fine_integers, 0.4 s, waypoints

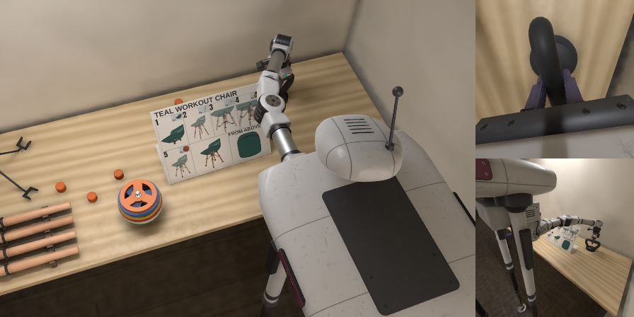R 916 -175 816, 2 0 -100, 98 20 2, 28. Base. Camera -317 470 2395, 50 -20 -84, -33 -94 2
91629,-17525,81624,19811,24195,250,2763,0,0,0

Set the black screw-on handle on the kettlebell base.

91638,-17516,86067,19830,24220,122,21,-1,17,0
